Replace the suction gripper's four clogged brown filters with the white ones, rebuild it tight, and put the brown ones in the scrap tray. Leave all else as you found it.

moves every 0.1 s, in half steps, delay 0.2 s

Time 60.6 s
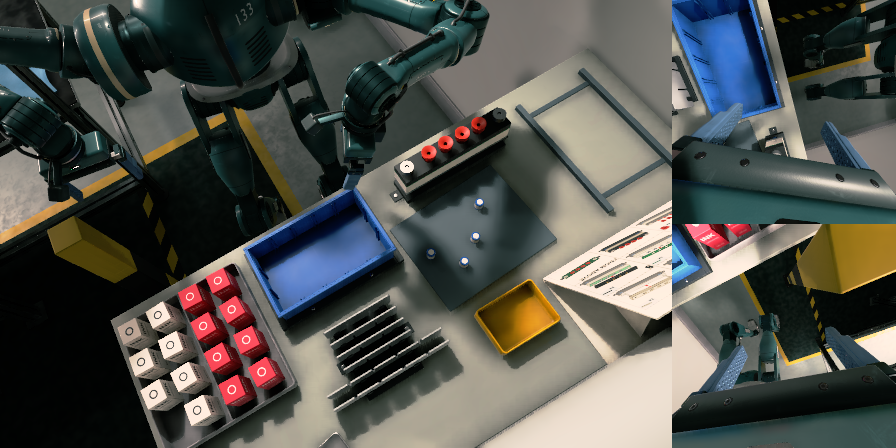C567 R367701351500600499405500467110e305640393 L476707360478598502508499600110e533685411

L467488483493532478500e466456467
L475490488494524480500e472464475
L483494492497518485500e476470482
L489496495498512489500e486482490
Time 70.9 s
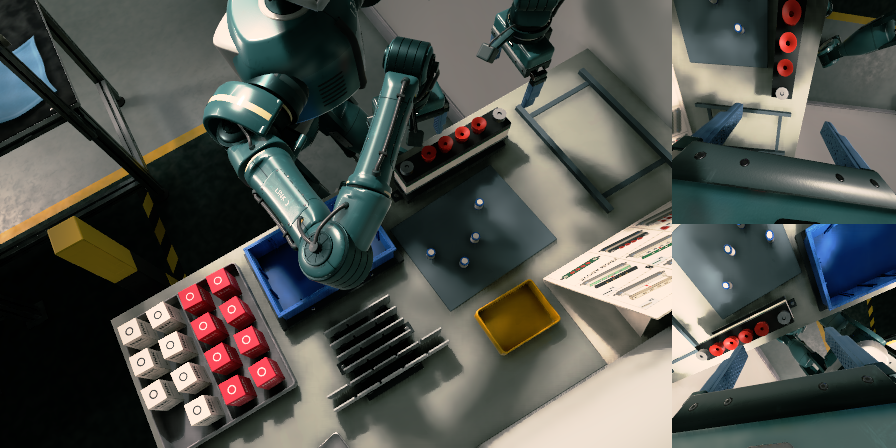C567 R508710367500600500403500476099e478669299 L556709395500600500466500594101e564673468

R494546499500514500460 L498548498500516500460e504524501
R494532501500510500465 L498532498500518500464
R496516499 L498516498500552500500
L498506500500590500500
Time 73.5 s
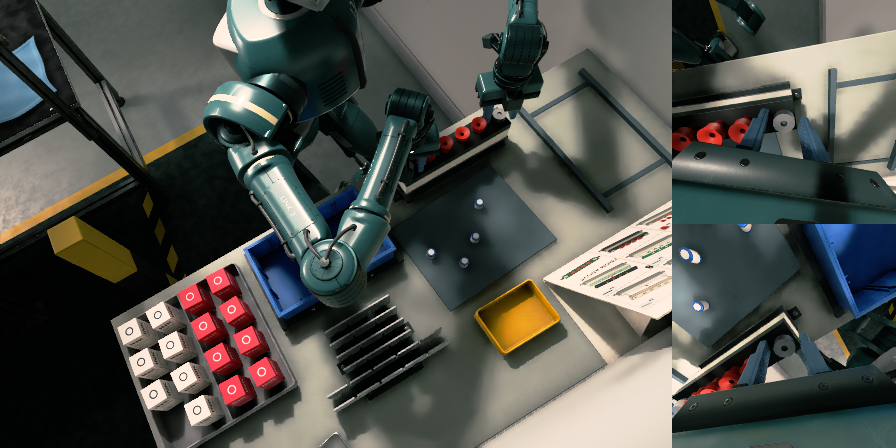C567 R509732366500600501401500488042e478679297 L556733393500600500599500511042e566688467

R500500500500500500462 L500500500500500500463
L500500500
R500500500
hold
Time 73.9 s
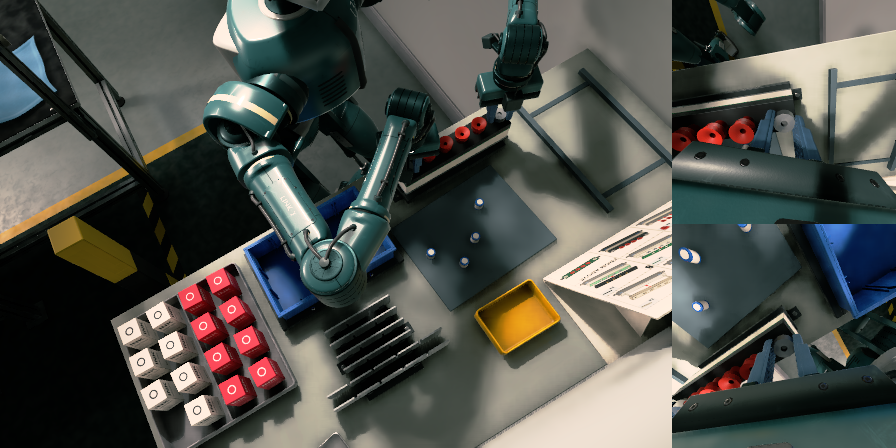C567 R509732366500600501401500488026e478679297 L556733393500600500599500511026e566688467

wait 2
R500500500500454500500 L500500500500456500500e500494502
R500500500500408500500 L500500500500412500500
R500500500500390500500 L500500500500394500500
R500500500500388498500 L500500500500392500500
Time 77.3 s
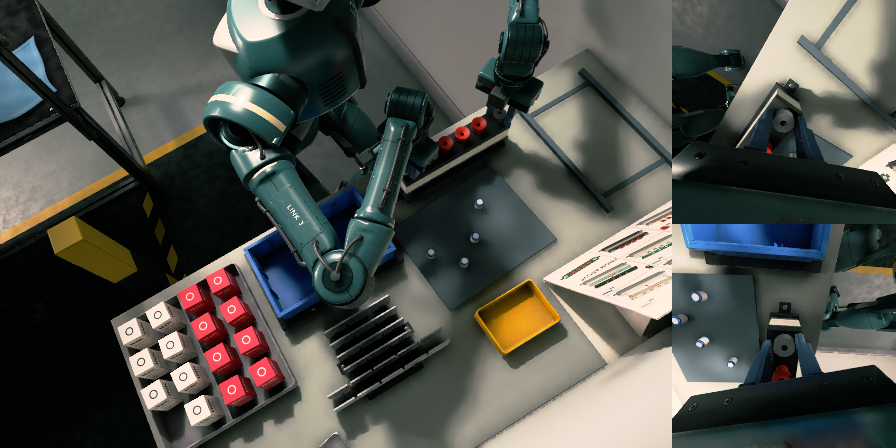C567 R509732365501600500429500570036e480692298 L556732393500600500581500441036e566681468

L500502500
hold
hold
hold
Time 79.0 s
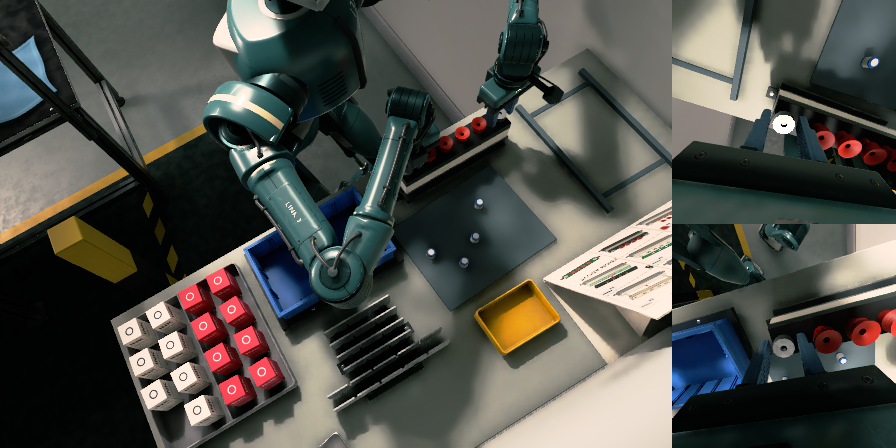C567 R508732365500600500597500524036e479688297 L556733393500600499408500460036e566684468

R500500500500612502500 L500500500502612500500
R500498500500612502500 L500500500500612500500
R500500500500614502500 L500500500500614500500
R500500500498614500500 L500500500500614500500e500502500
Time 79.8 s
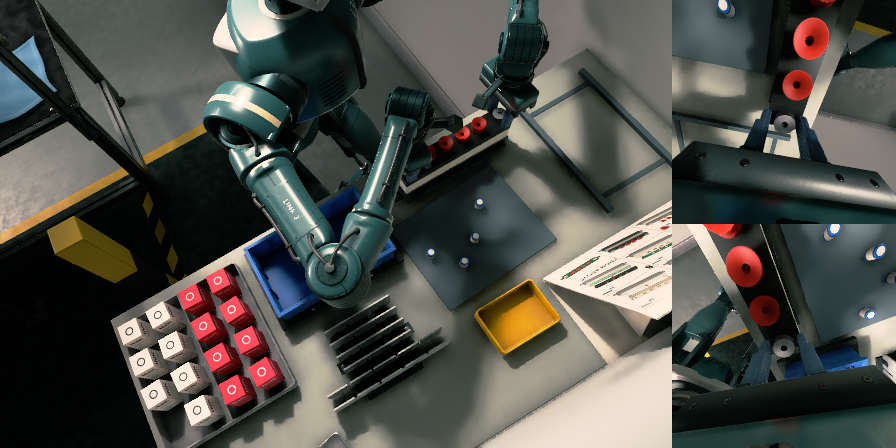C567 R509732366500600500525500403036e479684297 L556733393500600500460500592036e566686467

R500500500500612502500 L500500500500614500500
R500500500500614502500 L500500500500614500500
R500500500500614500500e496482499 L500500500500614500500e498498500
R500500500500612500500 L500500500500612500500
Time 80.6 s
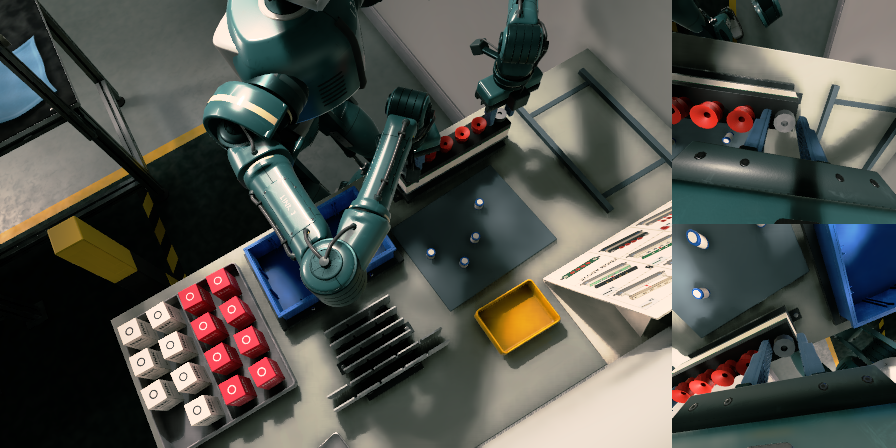C567 R509732366500600500401500483036e478679297 L556733393500600500594500533036e566687467

R500500500500500500464 L500500500500500500464
hold
hold
hold
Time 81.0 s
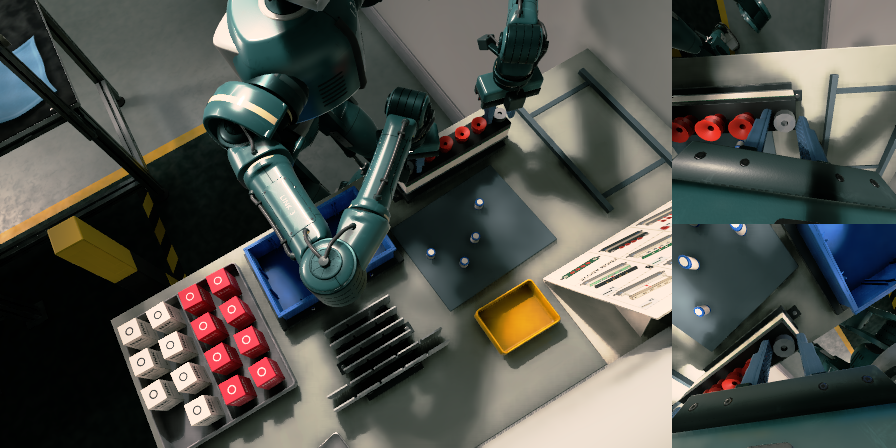C567 R509732366500600500400500494032e478679297 L556733393500600500598500521036e566687467

R500500500500492500500 L500500500500492500500
R500500500500452500500 L500500500500452500500
R500500500500410500500 L500500500500410500500e500492502
R500500500500392500500 L500500500500392500500
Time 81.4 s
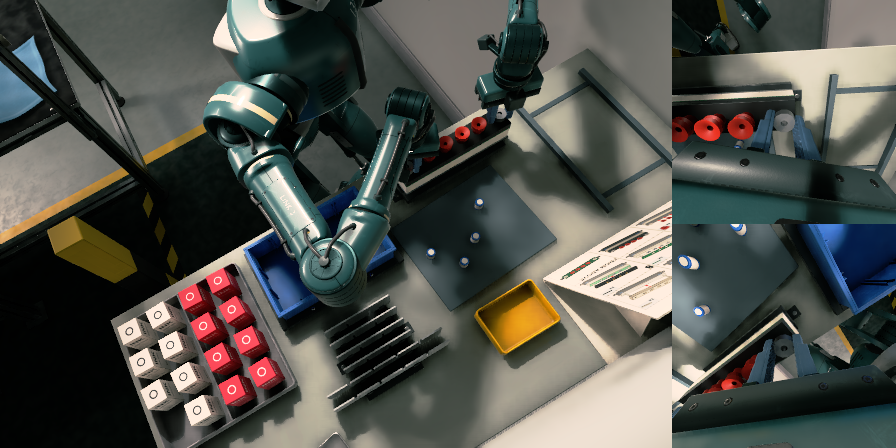C567 R509732366500600500401500488025e478679297 L556733393500600500596500528026e566687467

R500500500500388500500 L500500500500388500500
R500500500500386500500e504508501 L498500500500386500500
R500500500502386498500 L498500500500386500500
R500500500502388498500 L498500500498388500500
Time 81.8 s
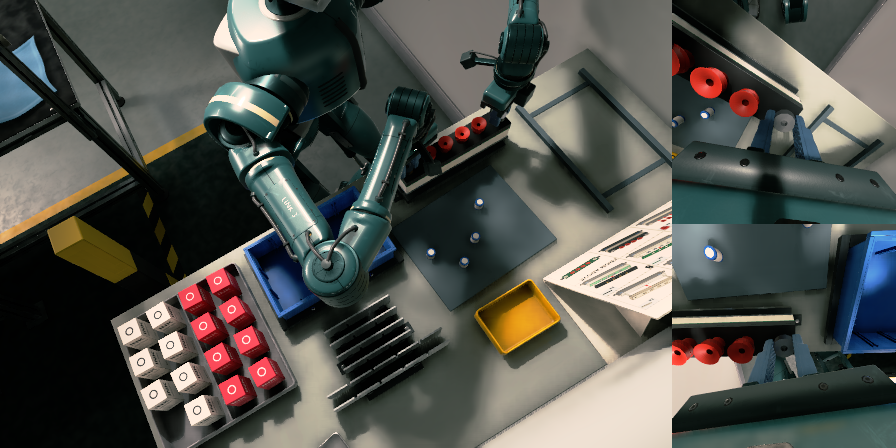C567 R509732366500600500439500421025e478682297 L556732393500600500548500588026e566686467

R500500500502388500500 L498500500498388500500
R500500500502386500500e500506500 L498500498500386500500e500494498
R500500500502386500500 L500500498500386500500
R500500500502386500500 L500500498500386500500
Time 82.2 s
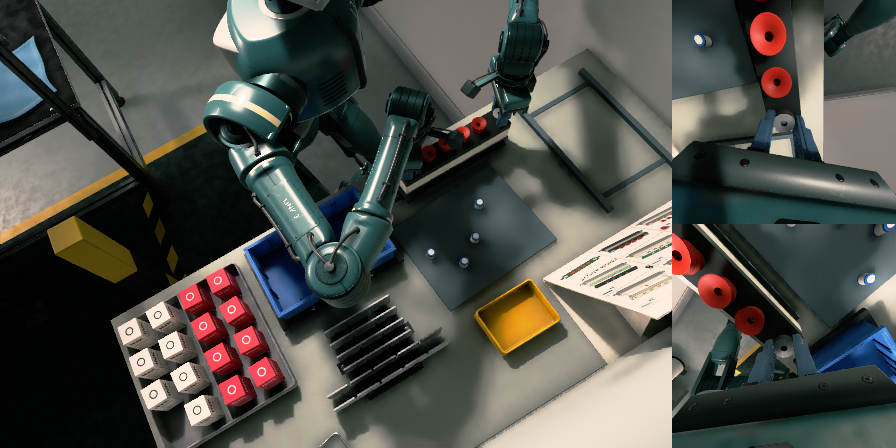C567 R509732366500600500507500400025e479684297 L556732393500600500477500597026e566686468

R500500500502388500500 L500500498500388500500e500496500
R500500500502386500500 L500500498500386500500
R500500500502386500500 L500500498500386500500e500490502
R500500500502386500500 L500500498500386500500
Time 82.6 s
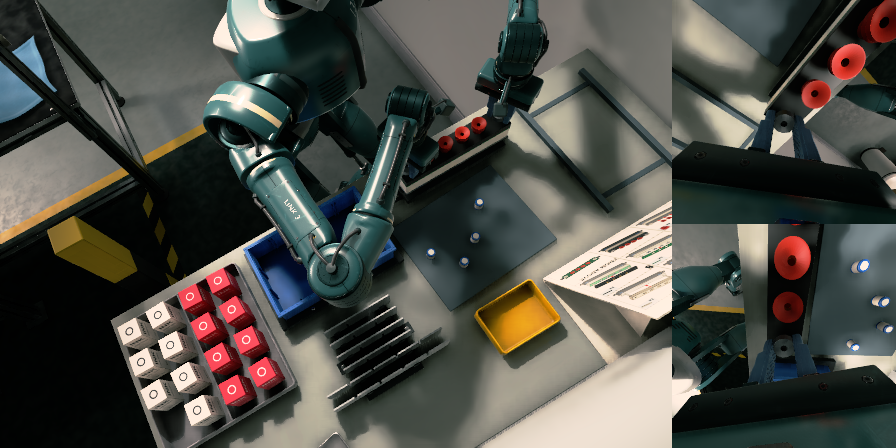C567 R509732366500600499585499447025e479686297 L556732393500600500408500539025e566685468

R500500500502386500500 L500500498500386500500
R500500500502386500500e500506500 L500500498500386500500
R500500500502386500500 L500500498500386500500
R500500500502388502500 L500500498500386500500
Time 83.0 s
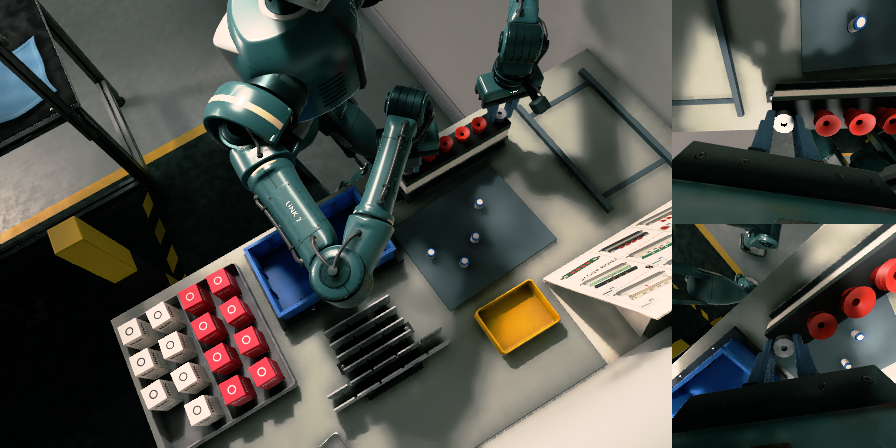C567 R508732366501600499596500528025e480688298 L556732393500600500410500457025e566684468

R500500500502388502500 L500500498500386500500e500494502
R500500500502386500500 L500500498500388498500
R500500500502386500500 L500500498500388498500
R500500500502386500500e500502500 L500500498500386500500e500490502
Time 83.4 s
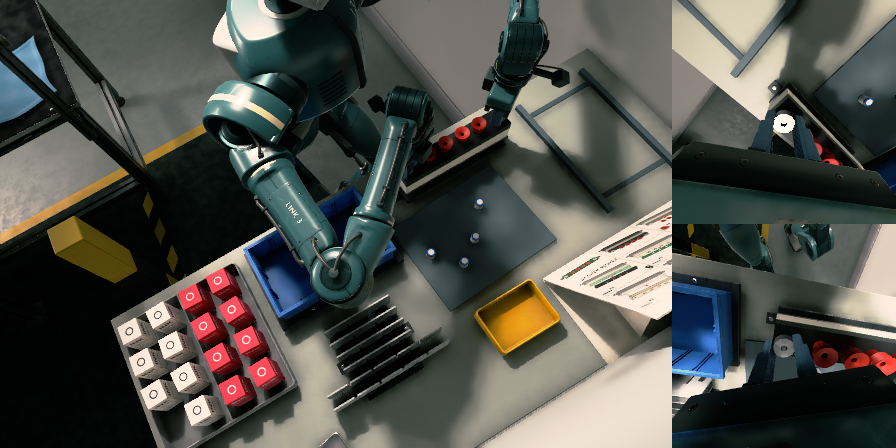C567 R508732365501600499544500590025e480690298 L556732393500600500471500404025e566682468

R502500500502386500500 L500500498500386500500
R502500500502386500500 L500500498500386500500
R502500500502394500511 L500500498500394500511
R502500500502434500500 L500500498500434500500
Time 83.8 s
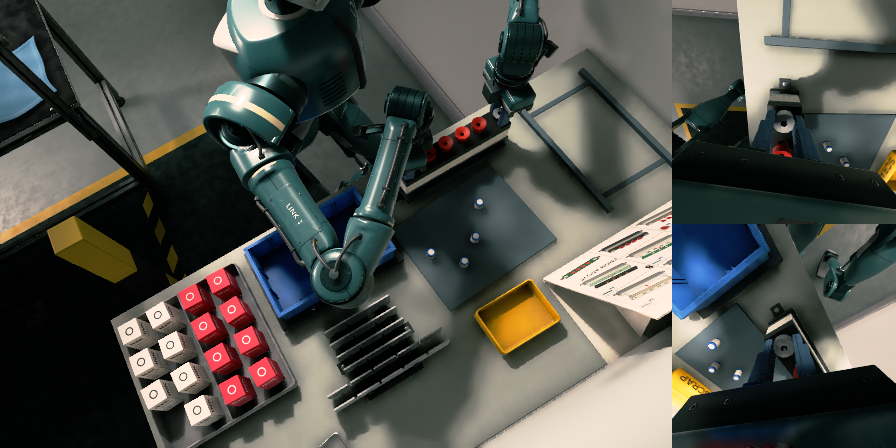C567 R508732365501600499462501593025e480691298 L556732393500600500552500415025e565681468

R500500500 L500500500500474498500
R498500500500496500500
L500500500
R500500500
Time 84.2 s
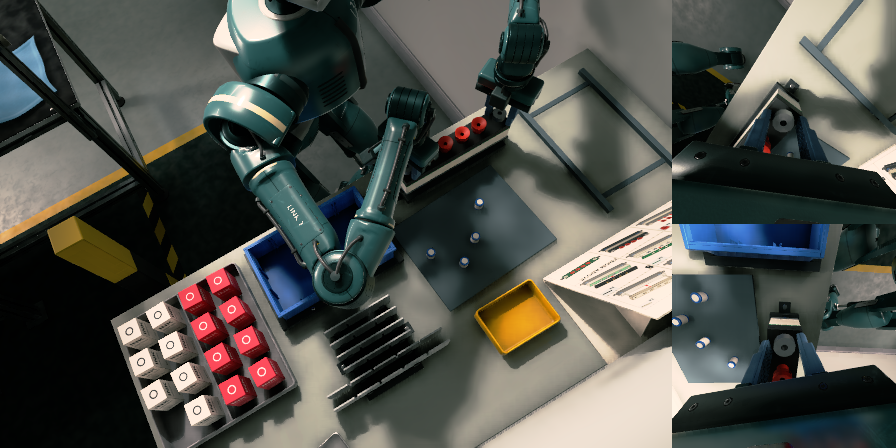C567 R509732365500600500429500571036e480692298 L556732393500600500582500442036e565681468

hold
hold
R500500500500546500500 L500500500500548502500
R500500500500594500500 L500500500500594502500e500498502
R500500500500612502500 L500500500500612500500
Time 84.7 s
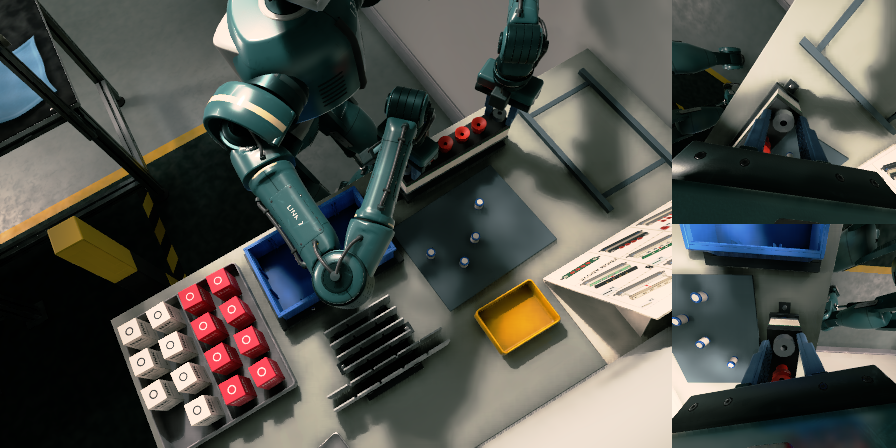C567 R509732366500600500432500573036e480692298 L556732393500600500579500439036e566681468

R500500500500612502500e500484500 L500500500500612500500
R500500500500614500500 L500500500500614500500
R500500500498614500500 L500500500500614500500
R500500500500614500500 L500500500500612500500
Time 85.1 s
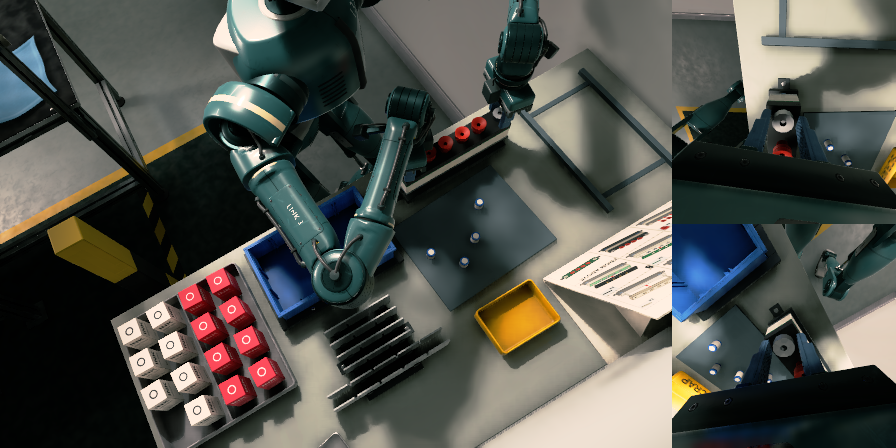C567 R509732366500600500507500600036e479689297 L556732393500600500510500400036e566682468

R500500500500612500500 L500500500500612500500
R500500500500612502500 L500500500500614500500e500502500
R500500500500614502500 L500500500500614500500
R500500500500614500500e498488500 L500500500500614500500
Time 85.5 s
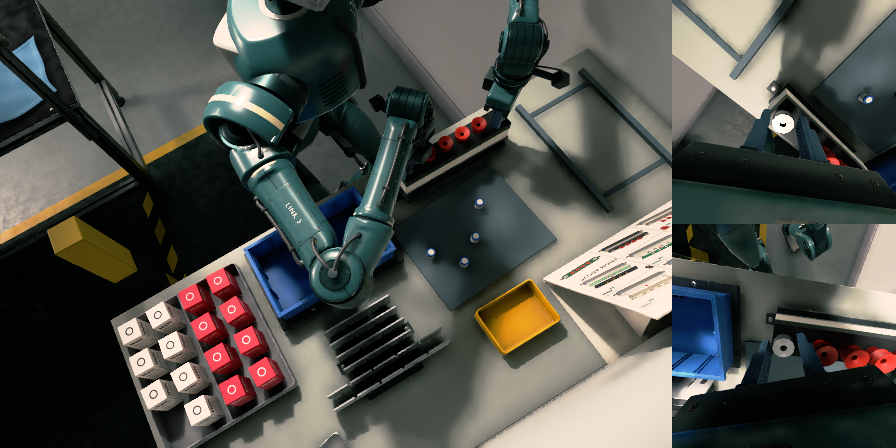C567 R509732365500600500578500562036e479688297 L556732393500600500433500426036e566684468

R500500500500614500500 L500500500500614500500
R500500500500612502500 L500500500500612498500
R500500500500612502500e498486500 L500502502500612498500
R500500500498614502500 L500500500500614500500e500504500
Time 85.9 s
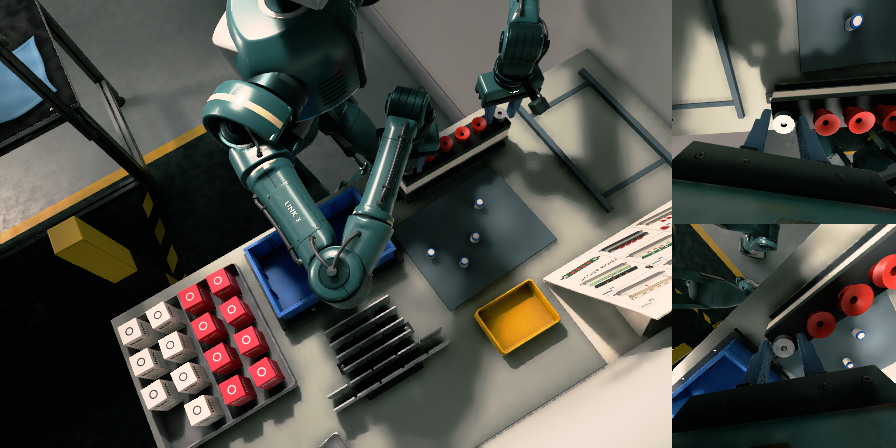C567 R509732366500600500600500493036e479687297 L556732393500600500400500491036e566684468

R500498500498614500500 L500498500500614500500
R500498500500614500500 L500498500500614500500
R500500500500614500500 L500502500502614500500e500500500
R500500500500612500500 L500500500500612500500
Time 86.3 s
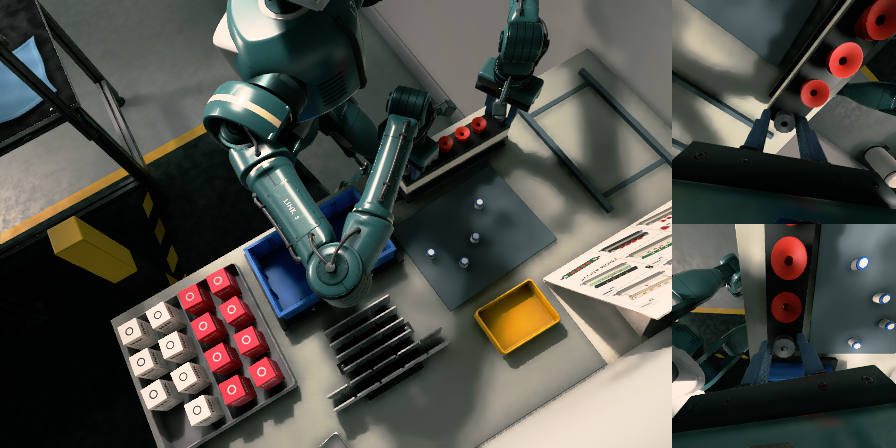C567 R509732366500600500553500415036e479683297 L556732393500600500434500575036e566686468

R500500500500612500500 L500500500500612500500
R500500500500614500500 L500500500500614500500
R500500500500614502500e496482499 L500500500500614500500e503500496
R500500500500614502500 L500500500500614500500
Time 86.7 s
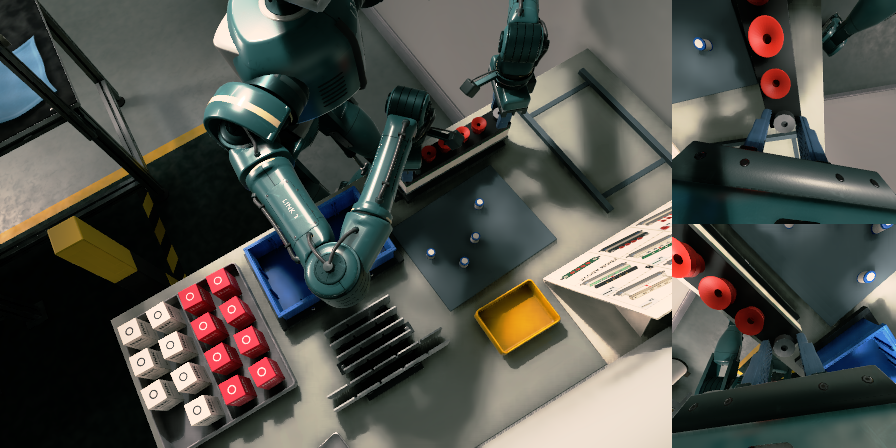C567 R509732366500600500473500404036e478682297 L556732393500600500511500599036e566686467

R500500500500614500500 L500500500500614500500
R500502500500612500500 L500500500500612500500
R500500498500606500500 L500500500500604500500e500500500
R500500500500568500500 L500502500500568500500
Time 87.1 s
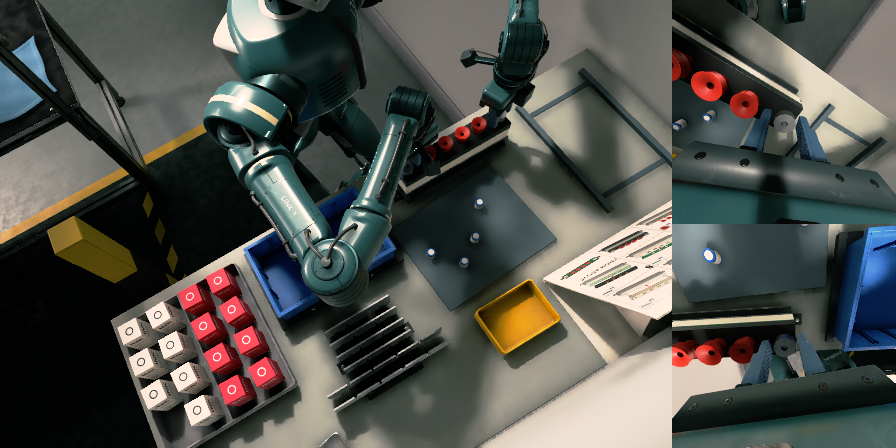C567 R509732366500600500410500456036e478679297 L556732393500600500581500558036e566687467

hold
hold
R500500500500500500464 L500500500500500500464
hold
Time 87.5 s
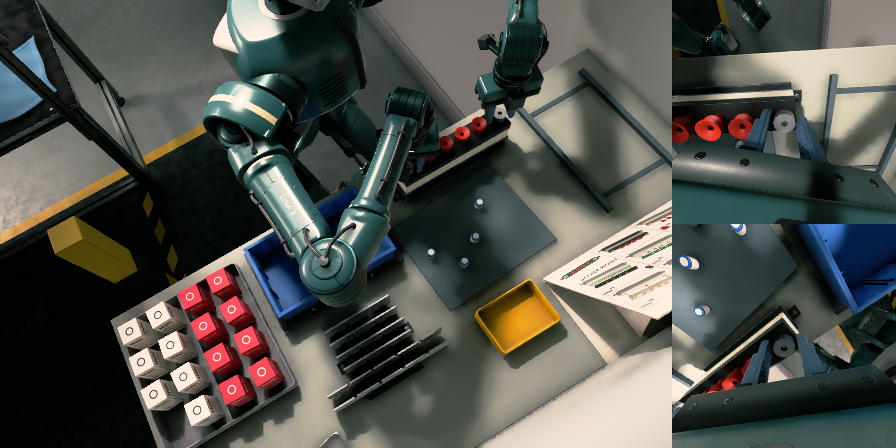C567 R509732366500600500400500494036e478679297 L556732393500600500598500522036e566687467

hold
hold
R500500500500492500500 L500500500500492500500
R500500500500452500500 L500500500500452500500
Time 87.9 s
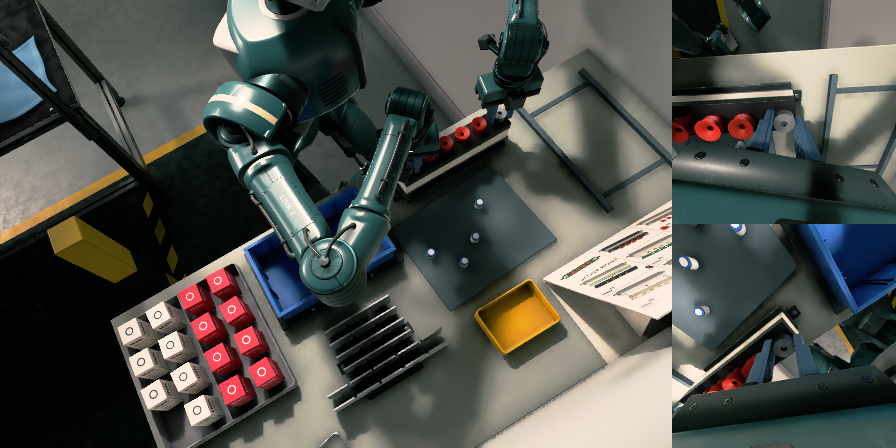C567 R509732366500600500400500495027e478679297 L556732393500600500598500521027e566687467

R500498500500412500500 L500498500500410500500
R500498500500392500500 L500498500500392500500e500492502
R500498500500386500500e502504500 L500498500500388500500
R500498500502386498500 L498498500500386500500
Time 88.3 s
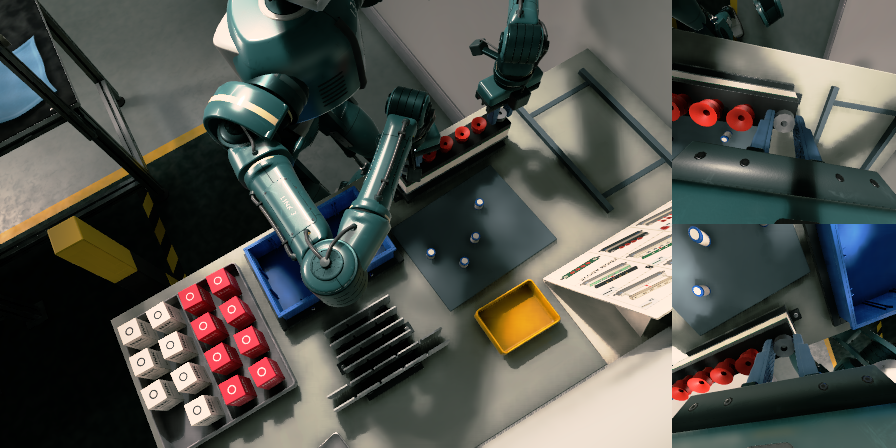C567 R508732366500600500407500462027e478680297 L556732393500600500585500553027e566687467

R500498500502386498500 L498498500500386500500
R500498500502388500500 L498498500500388500500
R500498500502388500500 L498498500500388500500
R500498500502386498500 L498498498500386498500e500492500
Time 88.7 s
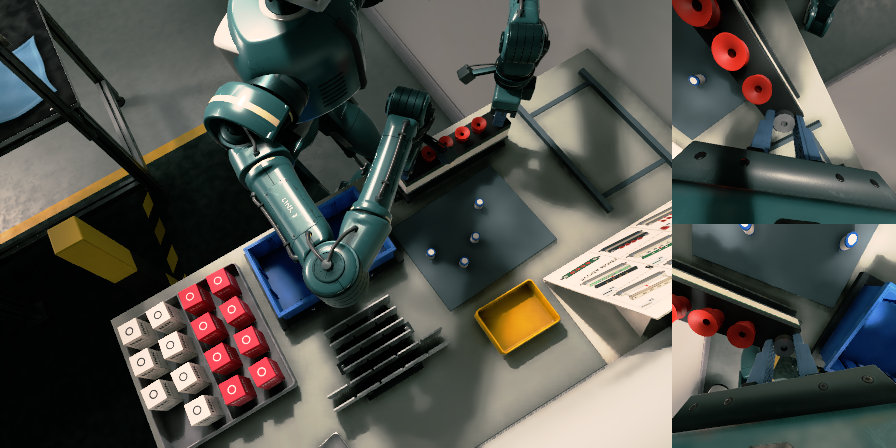C567 R508732366500600500466500406027e478682297 L556732393500600500518500598027e566686467

R500498500502386498500 L498498498500386498500
R500498500502386498500e500502502 L498498498498386500500
R500498500502386500500 L498498498498388500500e500492502
R500498500502386500500 L498498498498386500500
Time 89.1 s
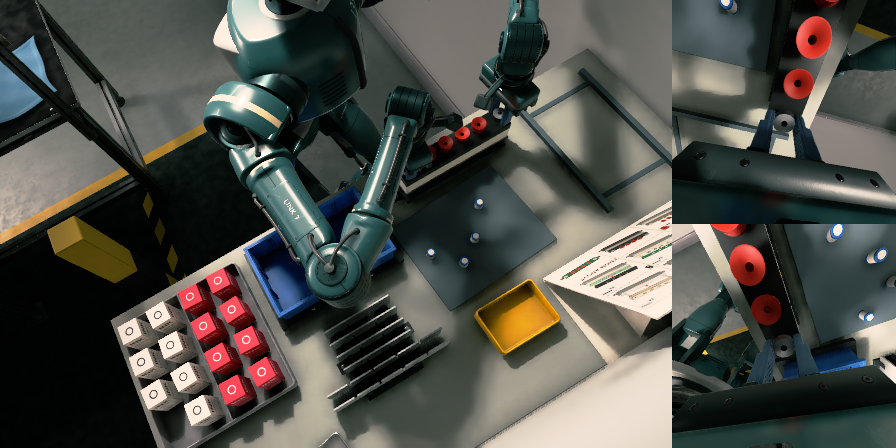C567 R508732366500600500556500417027e479684297 L556732393500600501431500573027e566685468

R500498500500388500500 L498498498498386500500
R500498500500388500500 L501498496500388500500
R500498500502386500500 L501498496500388500500e500494500
R500498500502386500500 L501498496498386498500
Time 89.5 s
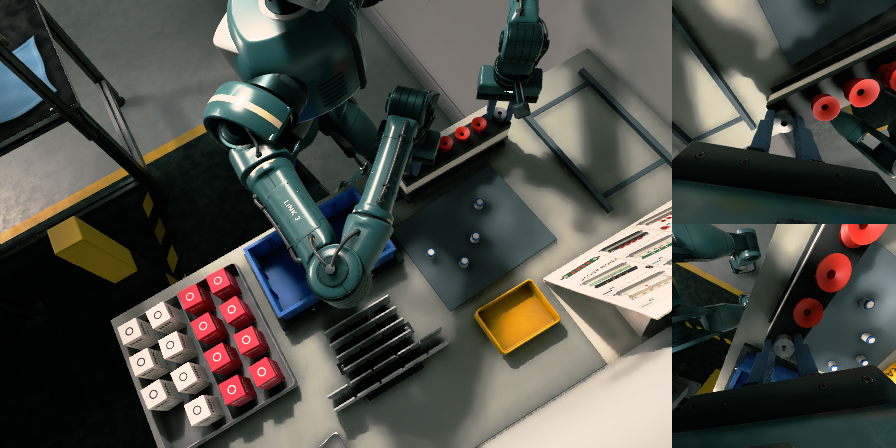C567 R508732366500600500597500476026e479686297 L556732393500600500400500508027e566684468

R500498500502386500500 L501498496498386498500
R500498500500386498500 L501498496498386498500e500492502
R500498500500386498500 L500498498498386498500
R500498500502386498500 L502498498500386500500
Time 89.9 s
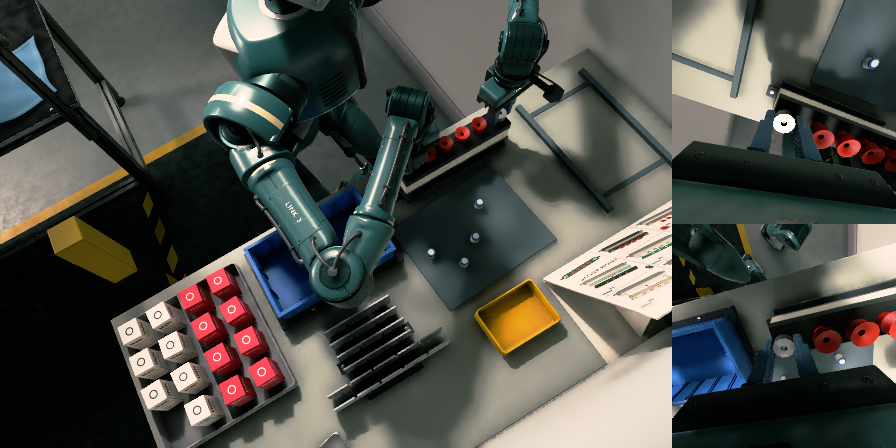C567 R508732365500600500577501564026e480689298 L556732393500600500435500424027e566683468

R500498500502388500500 L502498498500386500500e500492502
R500498500502388500500 L502498498500386498500
R500498500502386500500e500504500 L502498498500388498500
R500498500502386498500 L502498498500388498500e500490502
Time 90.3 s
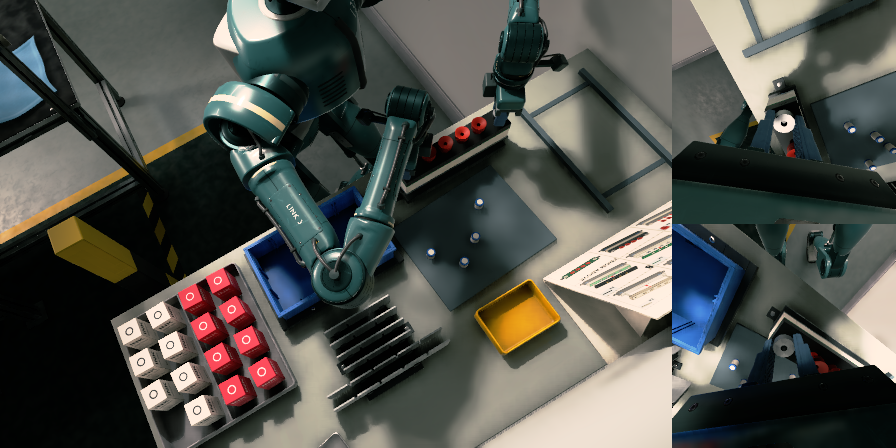C567 R508732365500600499504501600026e480691298 L556732393500600500513500401027e566682468

R500498500502394498510 L502498498500394500510
R500498500502432500509 L502498498500432498500
L502498500500474498500
R500500500500496500500 L500500500500496500500
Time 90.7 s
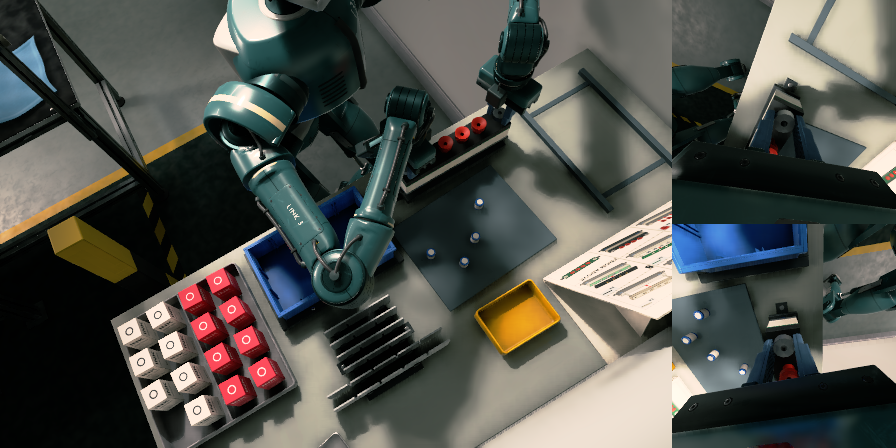C567 R509732365501600500437501578028e480691298 L556732393500600500574501433027e565681468

hold
hold
R500500500500548500500 L500500500500546500500
R500500500500594502500 L500500500500594500500
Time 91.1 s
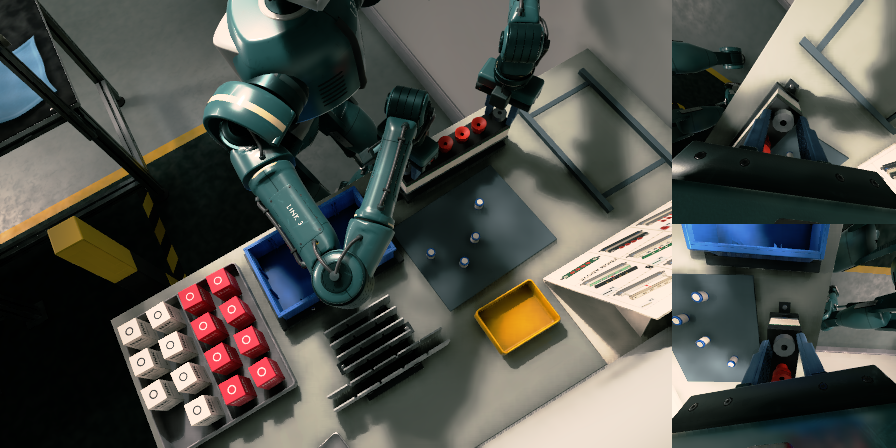C567 R509731365501600500429500570035e480691298 L556732393500600500581500442037e565680468

R500500500500612502500 L500500502500612500500e500504500
R500500500500612500500 L500502502500612500500
R500500500498614500500 L500500500500614500500
R500500500500614500500e500484502 L500500500500614500500
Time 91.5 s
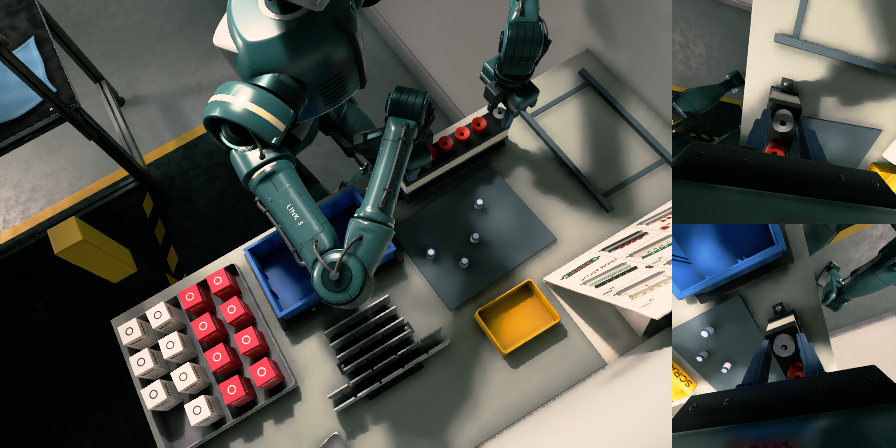C567 R509731365500600500485500599035e480691298 L556732393500600500530500405037e566682468

R500500500500614500500 L500500500500614500500
R500500500500614502500 L500500500500614500500
R500502500500612502500 L500500500500612500500e500502500
R500500500500612500500 L500500500500612500500
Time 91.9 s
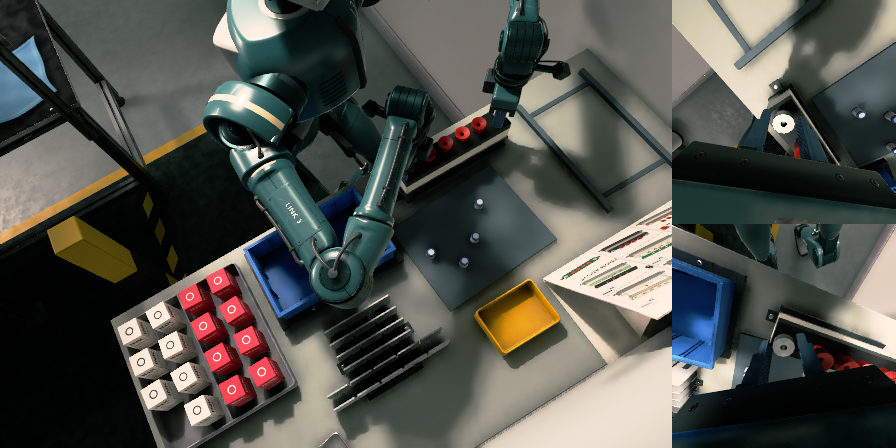C567 R509731365501600500556500583035e479688297 L556732393500600500458500409037e566683468

R500500500500614500500 L500500500500614500500
R500500500500614502500e500484502 L500500500500614498500
R500500500500614502500 L500500500500614498500e500500500
R500498500498614502500 L498500500502614500500
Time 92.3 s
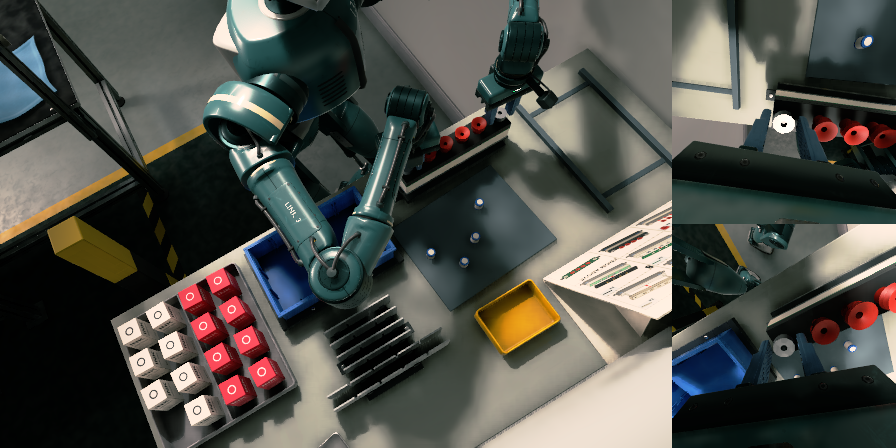C567 R509732366500600500600500504035e479686297 L556732393500600499402500480037e566685468

R500500500500614500500 L500500500502614500500
R500500500500612500500 L500500500500612500500
R500500500500612500500 L500500500500612500500e500500500
R500500500500614502500 L500500500500614500500
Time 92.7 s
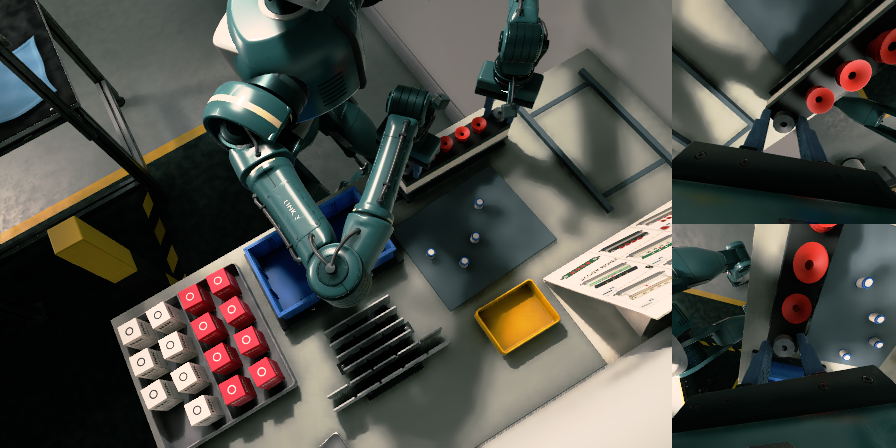C567 R509731366500600500577500436035e479685297 L556732393500600500414500551037e566685467

R500500500500614502500 L500500500500614500500
R500500500500614500500e496486499 L500502500500612500500
R500500500498612500500 L500500500500612500500
R498500500500612502500 L500498500500614500500e500500500
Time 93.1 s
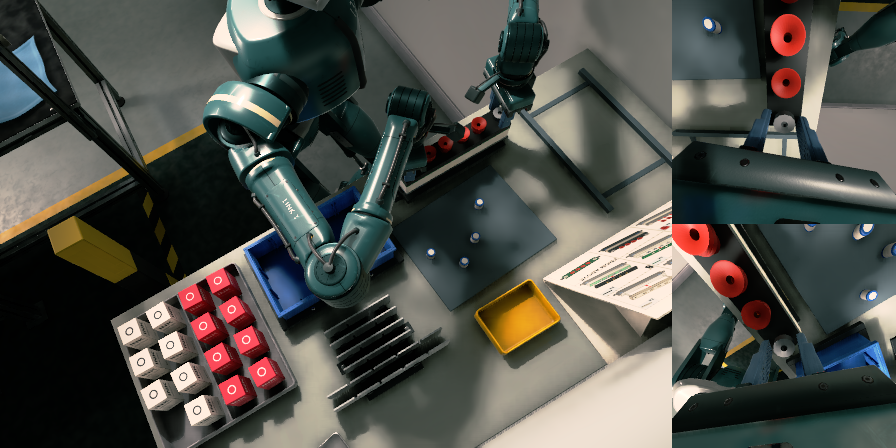C567 R509731366500600500493500400035e478682297 L556732393500600500490500600037e566686467

R500500500500612500500 L500500500500614500500
R500500500500614500500 L500500500500612500500
R500500500500614500500 L500500500500614500500
R500500500500606502500e498484502 L500500500500606500500e502498498
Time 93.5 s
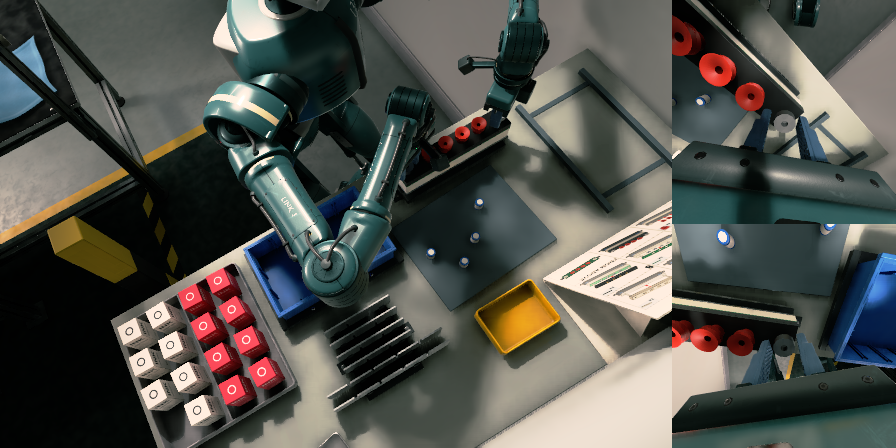C567 R509731366500600500422500438035e478680297 L556732393500600500567500574037e566687467

R500500500500566500500 L500500500500566500500
R500500500500524500500 L500500500500524500500
hold
R500500500500500500465 L500500500500500500464
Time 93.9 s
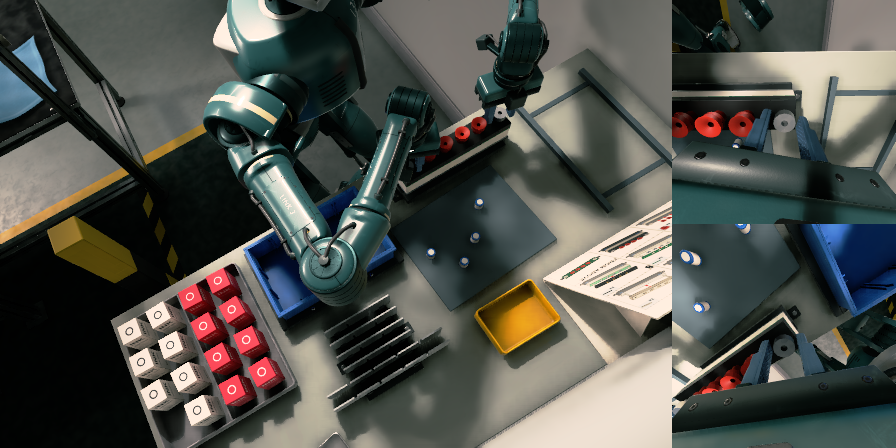C567 R508731366500600500400500494035e477678297 L556732393500600500598500522037e566687467

hold
hold
L500500500
R500500500500492500500 L500500500500492500500
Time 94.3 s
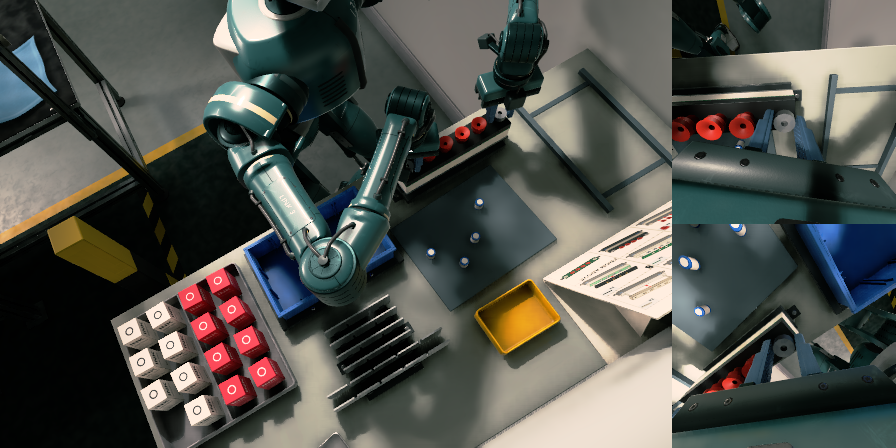C567 R509731366500600500400500495028e478678297 L556732393500600500598500522028e566687467

R500500500500454500500 L500500500500454500500
R500500500500412500500 L500500500500412500500
R500498500500390500500 L500500500500390500500e500492502
R500498500500386500500 L500500500500386500500
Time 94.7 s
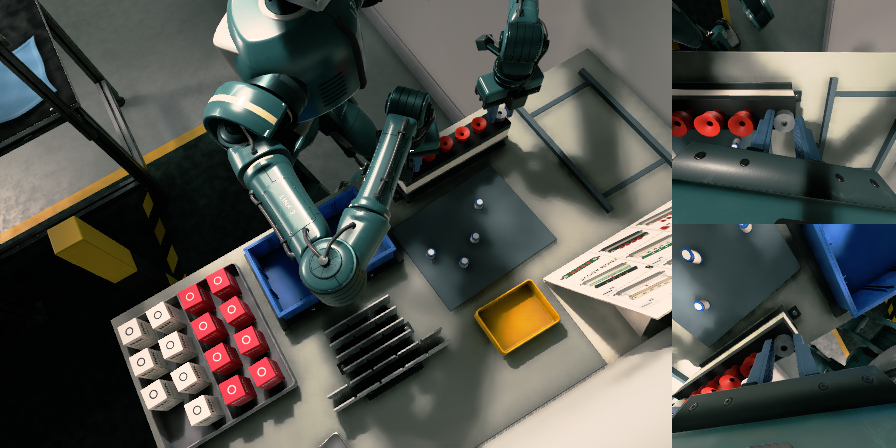C567 R508731366500600500404500472027e478679297 L556732393500600500590500543027e566687467

R500498500502386498500 L500500500500386500500
R500498500502386498500e498508498 L498500500500386500500
R500498500500388498500 L498500500500386500500
R500498500500388500500 L498500498500388500500
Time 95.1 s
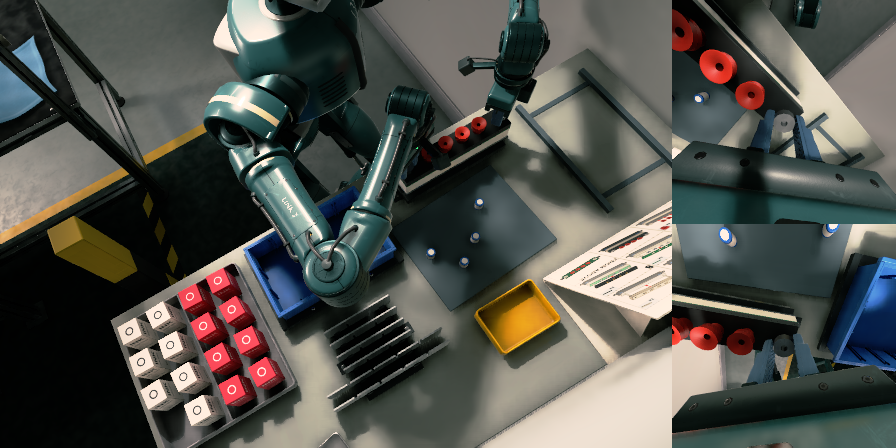C567 R508731366500600500457500410027e478682297 L556732393500600500528500596027e566686467

R500498500502386500500 L498500498500388500500
R500498500502386498500 L498500498498388500500e500494502
R500498500502388500500 L498500498500386498500
R500498500502386500500e500504500 L498500498500386500500
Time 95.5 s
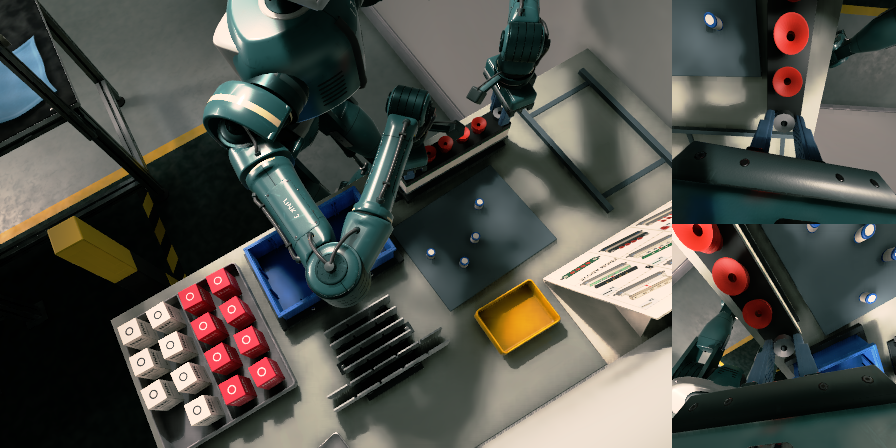C567 R508731366500600500538500407027e479684297 L556732393500600500448500585027e566685468

R500498500502386500500 L500500498498388500500
R500498500502386500500 L500500498498386500500e500494502
R500498500502388500500 L500500498500386500500
R500498500502386500500 L501500496500386498500
